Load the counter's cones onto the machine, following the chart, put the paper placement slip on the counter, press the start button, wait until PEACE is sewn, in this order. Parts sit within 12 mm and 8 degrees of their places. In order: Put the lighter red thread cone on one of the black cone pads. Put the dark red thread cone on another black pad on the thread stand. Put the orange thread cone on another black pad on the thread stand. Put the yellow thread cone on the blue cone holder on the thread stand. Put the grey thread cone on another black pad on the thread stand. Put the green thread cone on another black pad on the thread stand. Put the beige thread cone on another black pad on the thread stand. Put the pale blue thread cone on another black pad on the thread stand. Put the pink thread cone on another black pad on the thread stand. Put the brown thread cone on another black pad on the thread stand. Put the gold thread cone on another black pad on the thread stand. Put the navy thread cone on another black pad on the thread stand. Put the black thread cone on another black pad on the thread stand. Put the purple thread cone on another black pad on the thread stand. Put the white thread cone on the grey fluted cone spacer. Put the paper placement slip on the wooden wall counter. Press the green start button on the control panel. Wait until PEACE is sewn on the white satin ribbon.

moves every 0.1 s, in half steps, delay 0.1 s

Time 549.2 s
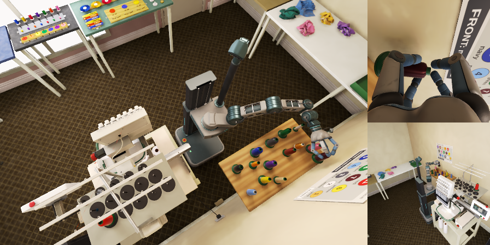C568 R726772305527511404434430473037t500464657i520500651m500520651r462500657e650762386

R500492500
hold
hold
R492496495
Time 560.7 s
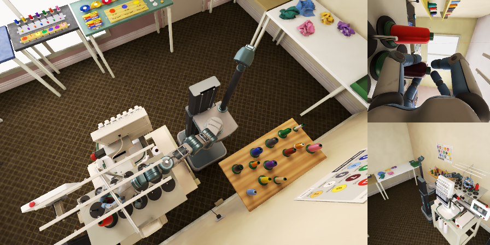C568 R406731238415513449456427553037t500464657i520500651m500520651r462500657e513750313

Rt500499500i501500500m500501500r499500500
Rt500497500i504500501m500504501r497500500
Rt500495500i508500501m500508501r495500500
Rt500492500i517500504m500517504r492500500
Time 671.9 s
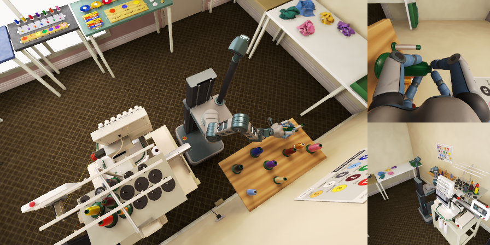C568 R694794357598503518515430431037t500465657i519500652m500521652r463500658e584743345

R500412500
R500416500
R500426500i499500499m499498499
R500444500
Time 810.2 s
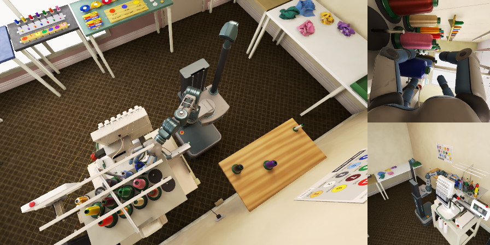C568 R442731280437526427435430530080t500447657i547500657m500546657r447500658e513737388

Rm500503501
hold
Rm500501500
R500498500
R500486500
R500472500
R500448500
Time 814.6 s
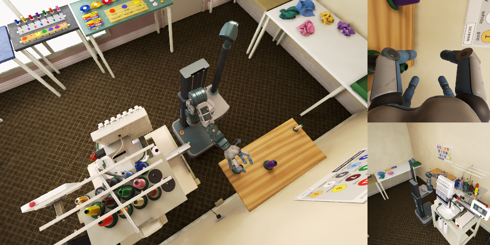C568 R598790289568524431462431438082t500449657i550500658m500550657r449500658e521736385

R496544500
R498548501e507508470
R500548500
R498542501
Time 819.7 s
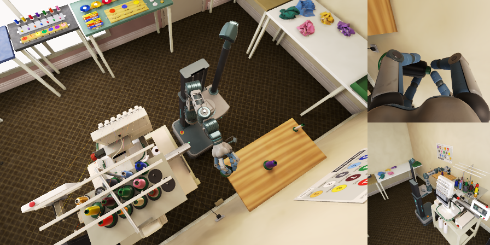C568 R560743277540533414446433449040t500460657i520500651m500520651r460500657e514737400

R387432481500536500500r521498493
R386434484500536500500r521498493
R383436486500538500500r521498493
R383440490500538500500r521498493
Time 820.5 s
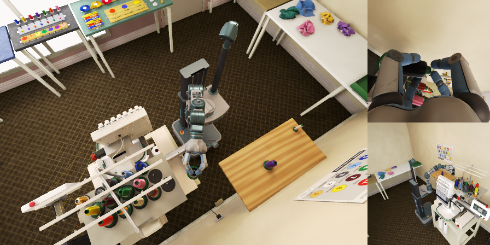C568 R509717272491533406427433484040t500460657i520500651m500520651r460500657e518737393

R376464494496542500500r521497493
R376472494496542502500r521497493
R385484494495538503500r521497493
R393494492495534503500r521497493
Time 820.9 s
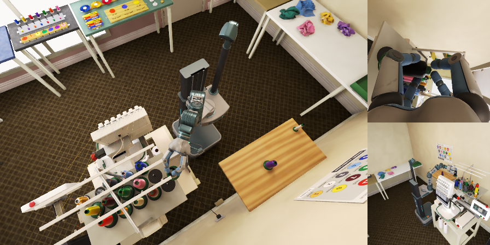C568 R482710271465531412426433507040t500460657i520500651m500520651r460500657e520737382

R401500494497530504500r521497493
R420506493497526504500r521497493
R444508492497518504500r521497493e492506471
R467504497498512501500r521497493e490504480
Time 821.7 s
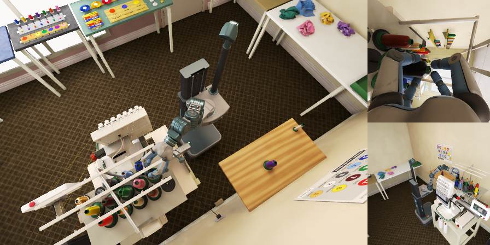C568 R460711269445528421431432525040t500460657i520500651m500520651r460500657e518738370

Rr521497493
R502506499r521497493
R503512501501500502500r521497493
R501518502r521497493
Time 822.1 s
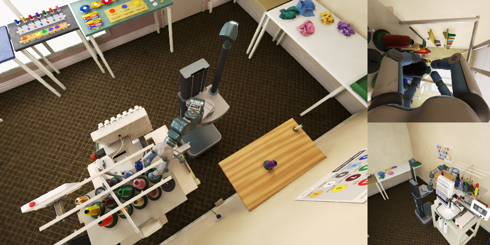C568 R460712269444528422431432525040t500460657i520500651m500520651r460500657e518738371

R500522500r521497493
R500530500r521497493
R500534500r521497493
R503538501r521497493
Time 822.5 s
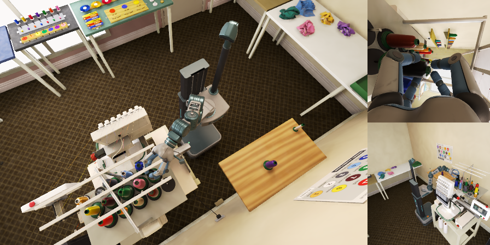C568 R460718269444527422431432525040t500460657i520500651m500520651r460500657e518737375

R503540501r521497493
R500542500r521496493
R498538501r521496493
R500532500r521496493
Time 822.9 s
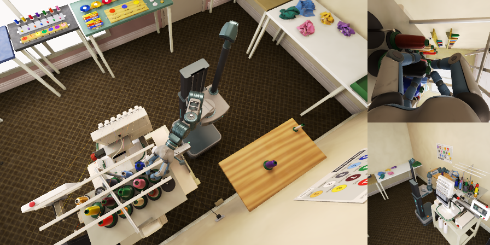C568 R460726269444527422431432525040t500460657i520500651m500520651r460500657e518737381

R503524501r521496493
R503516501r521496493
R500510500r521496493
Rr521496493
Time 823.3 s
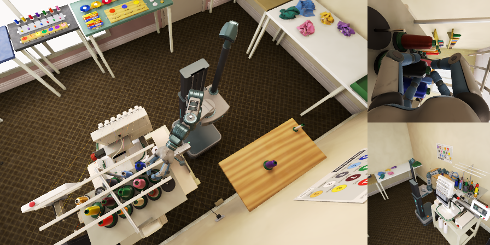C568 R460731269444527422431432525040t500460657i520500651m500520651r460500657e518736384

R500502500r521496493
Rr521496493
Rr521496493
Rr521496493
Rt500506498r511498497
Rt500501500r499500500
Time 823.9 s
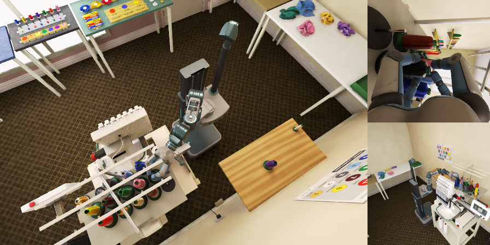C568 R460731269444527422431432525040t500460657i520500651m500520651r460500657e518736384

Rt500498500i502500500m500502500r498500500
Rt500496500i505500501m500505501r496500500
Rt500491500i518500503m500517503r492500500
Rt500490500i521500505m500521505r491500500
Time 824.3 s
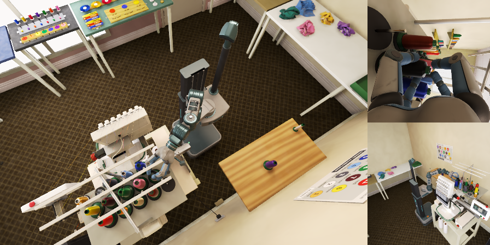C568 R460731269444528422431432525047t500456657i522500652m500522651r457500657e518736384

Ri520500504m500520505r494500500
Rt500501501i513500503m500514504r499500500
Ri508500502m500508502
R500500500m500505501
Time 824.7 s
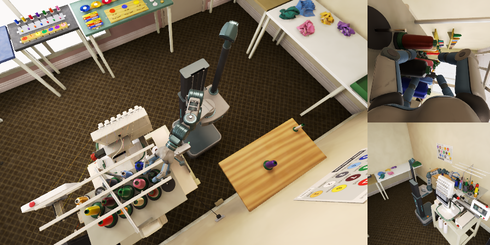C568 R460731269444528422431432525075t500449657i544500656m500544657r451500657e518736384

Rt500502500i503500501r501500500
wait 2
R500486500
R500470500
R500448500
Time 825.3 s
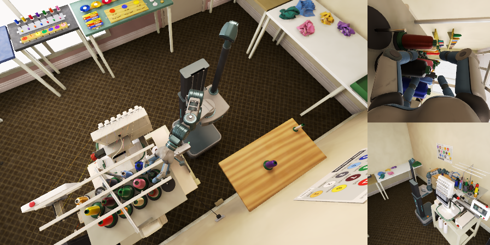C568 R460730269444527422431432525076t500452658i547500658m500547657r452500657e518736384

R505436502
R529450512498494501500
R554474522498486501500
R576488531498480501500
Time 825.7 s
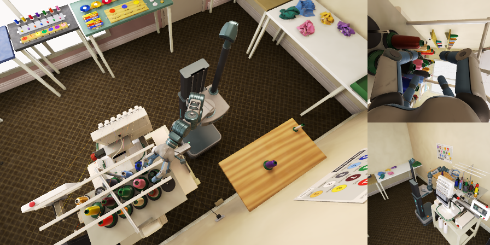C568 R462720270446527421431432524076t500452658i547500658m500547657r452500657e519737380

R595494528500476500500e504500561
R615502518502470499500
R623510512502466499500
R628520504502466499500
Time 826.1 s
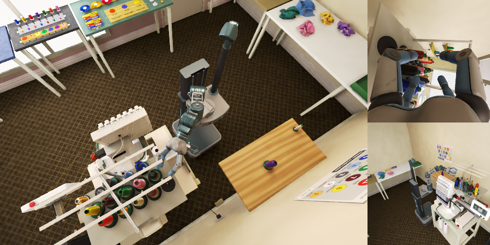C568 R482718275460527412428432512076t500452658i547500658m500547657r452500657e520737392

R630528495504466498500t500497500i504500500m500504500r497500500
R629534488504464498500
R626538487504464498500
R624540488504466498500
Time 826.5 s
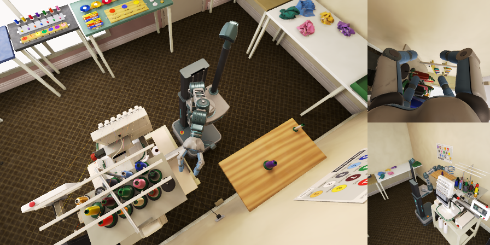C568 R509723275483528406427432493080t500450658i549500658m500549657r450500657e520738400

R626542487502468499500
R625548490503470501500
R622548494503470501500e490500489
R622548496502470499500
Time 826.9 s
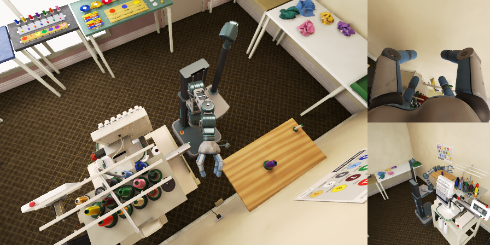C568 R536733272504530405430432476082t500450658i551500658m500551657r449500657e519739400

R620550497502470499500
R622552501502472499500
R623554503501474502500
R621554508500474500500
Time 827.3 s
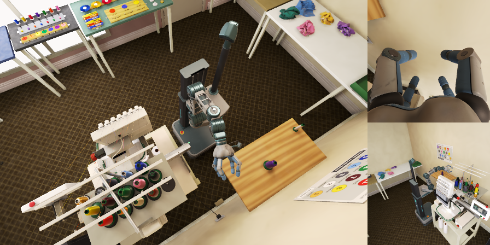C568 R562743272524531408437433461082t500450658i551500658m500551657r449500657e519738396

R620556511500474500500
R618554516500474500500
R619556518500476500500
R618556521499478498500
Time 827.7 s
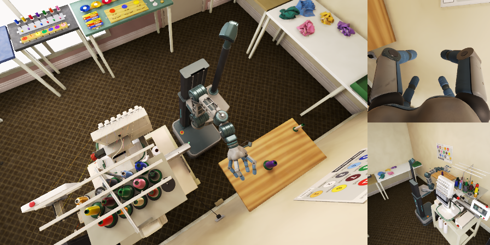C568 R588755274540531414446433450082t500449658i551500658m500551657r449500657e522738390

R616556526499478498500
R614556530497478499500
R614558534497478499500
R615560536497478499500
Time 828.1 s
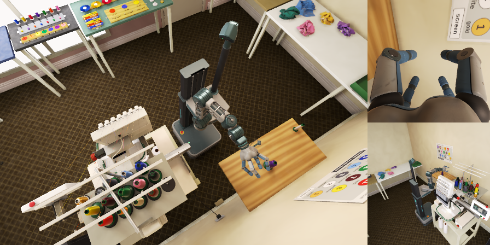C568 R613767280554530421453432443082t500449658i551500658m500551657r449500657e530737383

R614558539498478496500
R611558542498480496500
R606558545496482497500
R595552541496482497500
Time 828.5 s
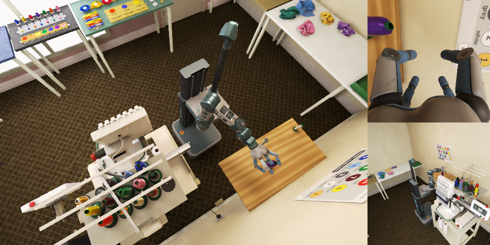C568 R638779288566527430461432437082t500449658i551500658m500551657r449500657e542736375

R578542534496486497500
R556530526498490496500
R539522519499492498500
R521512510
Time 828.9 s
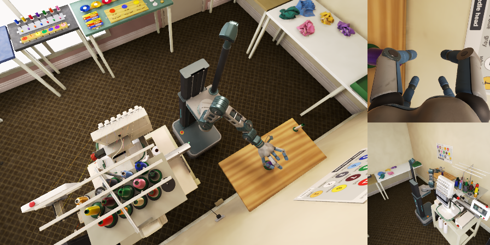C568 R655788295573525436467431435082t500449658i551500658m500551657r449500657e554737370

hold
hold
hold
hold
R497514499
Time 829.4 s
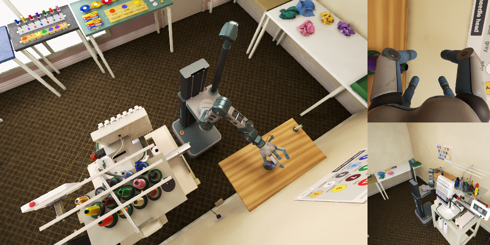C568 R658790297574524438468431435082t500449658i551500658m500551657r449500657e556738370

R496528500e505508488
R496542500
R496548500
R500548500
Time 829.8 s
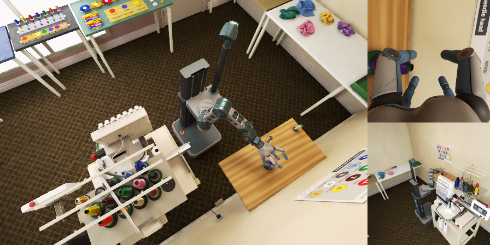C568 R657795297574524437467431435082t500449658i551500658m500551657r449500657e558739368

R502542499
R497528499
R497518499
R500508500
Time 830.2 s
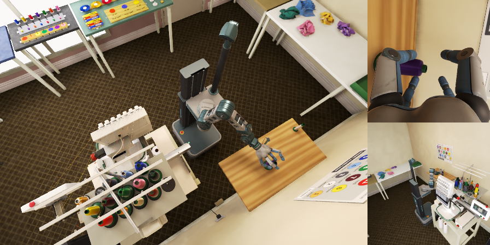C568 R657803297574524438468431435082t500449658i551500658m500551657r449500657e563741366

R500502500
hold
Rt500506500i494500500m500495500r506500500
Rt500512500i488500500m500489500r512500500
Rt500512500i488500500m500489500r512500500
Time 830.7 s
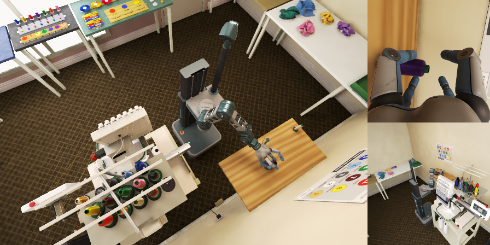C568 R657805297574524438468431435081t500450658i550500658m500550657r450500657e563741365

Rt500499500i488500500m500489500r512500500
Ri489500500m500489500r499500500
Ri495500500m500490501
Ri495500500m500496501
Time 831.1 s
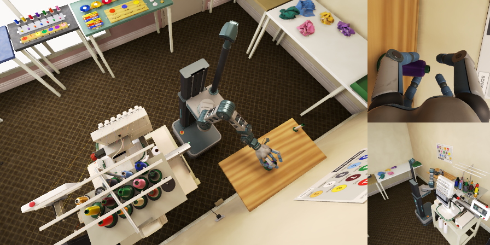C568 R657805297574524438468431435063t500455658i536500658m500537657r460500658e563741365

Rt500502500i499500500m500501500r502500500
Rt500507498i491500497m500494497r512500497
Rt500513496i484500493m500485493r520500494
Rt500515496i479500491m500479491r524500492
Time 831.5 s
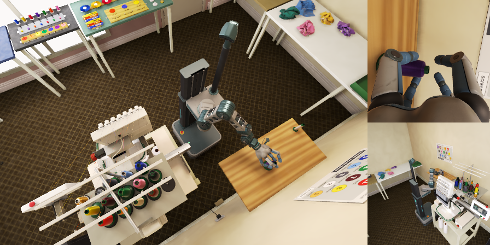C568 R657805297574524438468431435058t500456657i531500657m500533657r459500657e563741365

Ri485500493m500485493r520500493
Rt500514496r520500493
Ri497500499m500497499
Ri498500500m500499500
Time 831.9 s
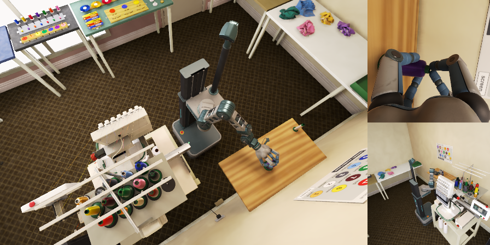C568 R657805297574524438468431435038t500458657i515500650m500515650r464500656e563741365

hold
hold
R500492500
R500482500
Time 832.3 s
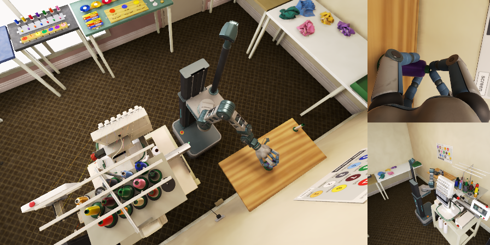C568 R657805297574524438468431435038t500458656i515500651m500515650r464500656e563741365

R500468500
R500456500
R500440500
R500428500
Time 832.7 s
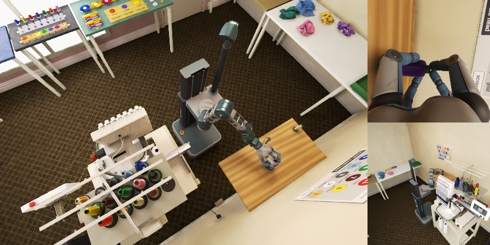C568 R657799296574524437468431435038t500458656i515500651m500515650r464500656e560739367

R500418500i497499498m500498499r519499493
R500414500
R501418502i497499498r519499493
R500426500t500513497i497499499m499498499r519499494
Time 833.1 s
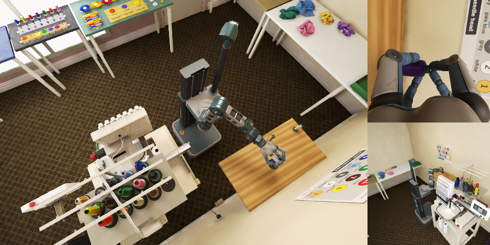C568 R657782296574524438468431435038t500458656i515500651m500515650r464500656e552737371

R500444500i497499499m499498499r519499494
R500460500i497499499m499498499r519499494
R500478500i497499498m499498499r520498493
Ri497499498m499498499r520498493
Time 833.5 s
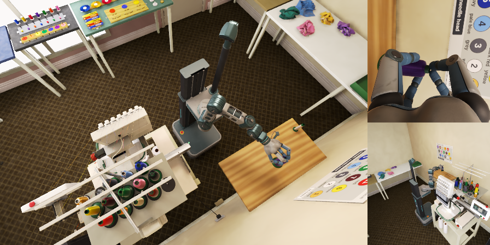C568 R657771297574525438468431435038t500458657i515500651m500515650r464500657e549737373

Ri497498498m499498499r519498493
Ri498498499m499498499r519498493
Ri498498499m499498499r519498493
R494496496i498498499m499498499r519498493
R482486491501502502500i497498499m499498499r519498493
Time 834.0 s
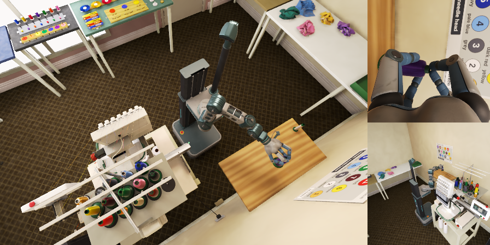C568 R657769297574524438468431435037t500458657i515500651m500515650r464500657e548736373

R461474482505506504500i497498499m499498499r519498493
R443462473505510506500i497498499m499498499r519498493
R425450464505512506500i497498499m499497499r519498493
R408440457507516505500i497498499m499497499r519497493
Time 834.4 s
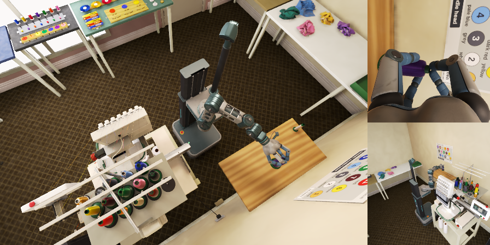C568 R650764293571528435467432435037t500458657i515500651m500515650r464500657e544736375

R398436453507518505500i497498498m499497499r519497493
R393436453506520504500i497497498m498498498r519497493
R390438455505522502500i497497498m498498498r519497493
R390440460504522500500i497497498m498498498r519497493
